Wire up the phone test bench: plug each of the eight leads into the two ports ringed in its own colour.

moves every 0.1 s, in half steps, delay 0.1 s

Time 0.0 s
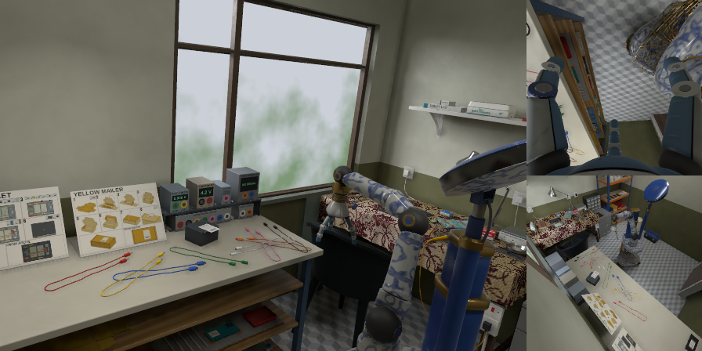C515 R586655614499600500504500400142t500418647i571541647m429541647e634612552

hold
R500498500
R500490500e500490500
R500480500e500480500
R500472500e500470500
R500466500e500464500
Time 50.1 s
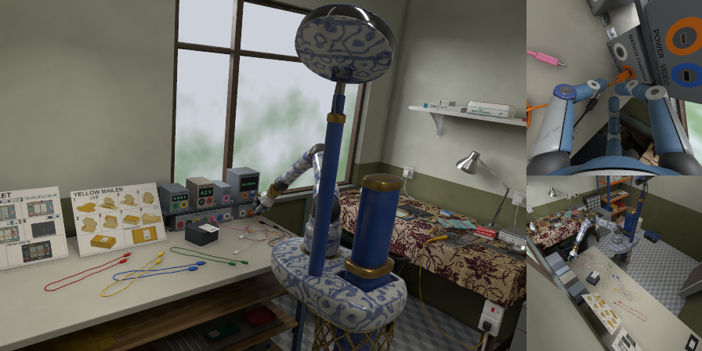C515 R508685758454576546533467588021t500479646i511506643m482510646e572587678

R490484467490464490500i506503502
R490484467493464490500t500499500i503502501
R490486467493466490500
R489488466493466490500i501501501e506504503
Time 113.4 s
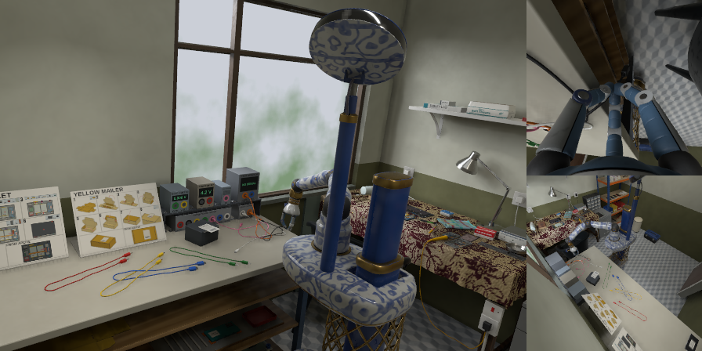C515 R553709752486598485597510477000t500494648i504503648m494505649e597617695

hold
hold
Rt500516490i482489486m521487485
Rt500504495i495496494m507495493
Rt500492498i508504498m494502497
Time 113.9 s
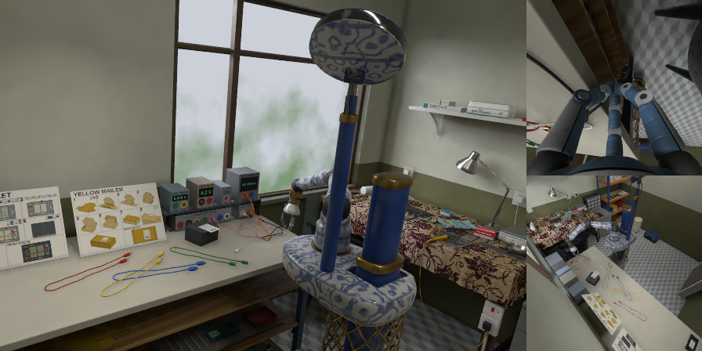C515 R553709752486598485597510477000t500494648i504503648m494505649e597617695

Rt500489499i511506500m491505499
Rt500489500i512507501m491505499
Rt500494500i507504501m494503500
Ri502501500m498501500
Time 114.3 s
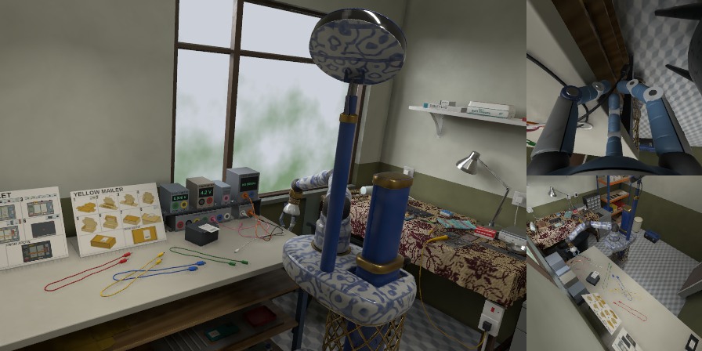C515 R553709752486598485597510477015t500484646i513508646m487508646e597617695

hold
R499500501497502503500t500498501
R500502500496506504500
R503506500493510507500
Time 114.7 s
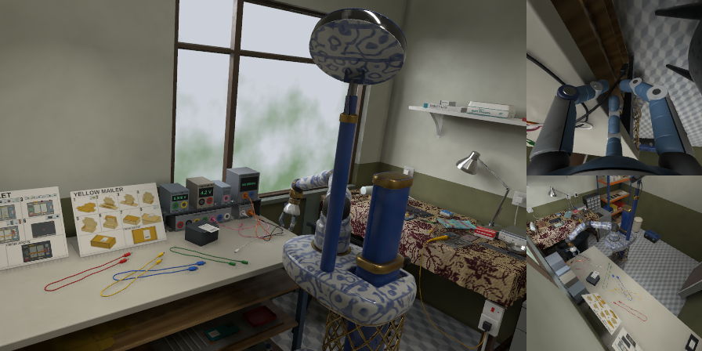C515 R553709752485598485596511476020t500483646i515509646m484509646e597618695

R503508500490512510500t500499501
R503508503490512510500t500500501
R503508500492510508500t500501500
R500504500496508504500t500506499i496498500m504498500
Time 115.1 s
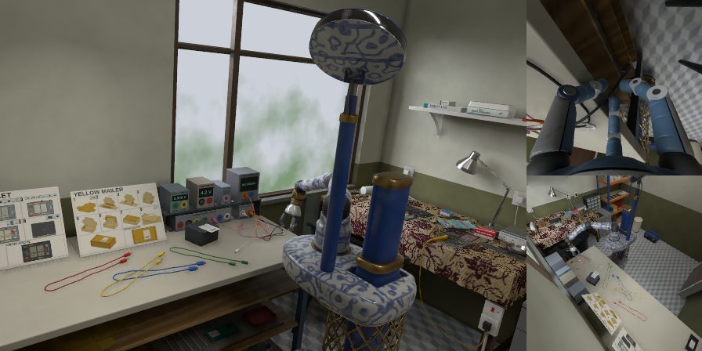C515 R553710752478595480593515467020t500481647i515509646m484509646e598622695

R497500497t500507499
R496498496500500500500i496498500m504498500
R496498496t500505500i496497500m504498500
R497498497t500504500i496497500m504498500
